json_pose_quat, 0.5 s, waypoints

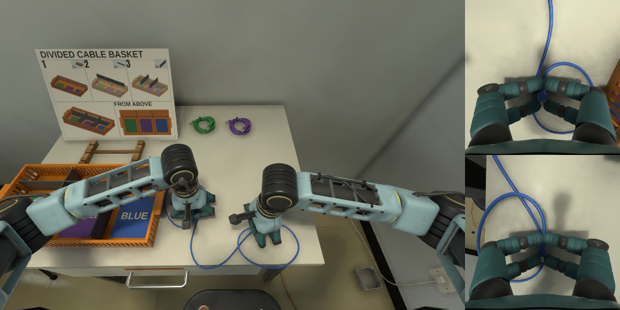R 314 -71 762, -3 8 -100, 95 30 0, 0, tips 19 -5 109, 19 7 109, -19 9 107, -19 -10 109. L 357 106 763, -5 -1 -100, -9 100 0, 0, tips 19 6 109, 19 -6 109, -19 -10 108, -19 9 108. Base. Head 0 52. Camera 128 0 1322, 62 0 -79, 0 -100 0
{"right": {"position": [0.314, -0.071, 0.762], "rotation": [0.034, -0.591, -0.806, -0.025], "gripper": 0.000, "thumb": [0.019, -0.005, 0.109], "index": [0.019, 0.007, 0.109], "middle": [-0.019, 0.009, 0.107], "ring": [-0.019, -0.010, 0.109]}, "left": {"position": [0.357, 0.106, 0.763], "rotation": [0.026, 0.045, -0.999, 0.002], "gripper": 0.000, "thumb": [0.019, 0.006, 0.109], "index": [0.019, -0.006, 0.109], "middle": [-0.019, -0.010, 0.108], "ring": [-0.019, 0.009, 0.108]}, "base": [0.000, 0.000, 0.000], "head": [-0.001, 0.902]}

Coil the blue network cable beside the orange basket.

{"right": {"position": [0.302, -0.071, 0.765], "rotation": [0.005, -0.704, -0.711, -0.003], "thumb": [0.019, 0.003, 0.103], "index": [0.019, -0.005, 0.099], "middle": [-0.019, 0.000, 0.100], "ring": [-0.019, 0.001, 0.100]}, "left": {"position": [0.349, 0.111, 0.764], "rotation": [0.027, 0.065, -0.998, 0.003], "thumb": [0.019, -0.001, 0.104], "index": [0.019, 0.004, 0.100], "middle": [-0.019, 0.000, 0.101], "ring": [-0.019, 0.000, 0.101]}, "head": [-0.002, 0.903]}
